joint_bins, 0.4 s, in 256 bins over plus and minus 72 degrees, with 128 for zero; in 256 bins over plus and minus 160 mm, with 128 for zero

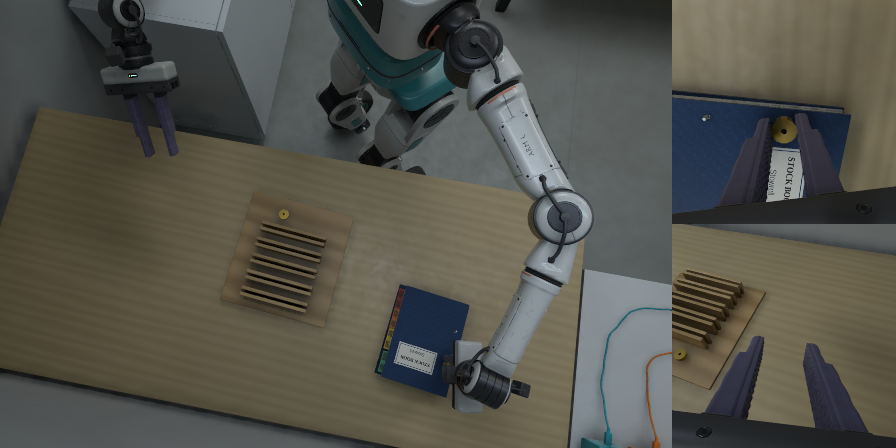R joints 114 25 -128 86 -28 21 -35, 606 12 225, 34 69 -64, 84 -53 -13, 41. L joints 77 85 -95 55 -80 75 113, 330 719 52, 0 0 -100, 58 81 0, 24. Torso joints 374. Base. Camera 476 479 1106, -10 -16 -98, -84 54 0

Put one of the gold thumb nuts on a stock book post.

128 128 128 128 128 128 128 81 126 127 128 127 129 127 108 1 128 128 128 128
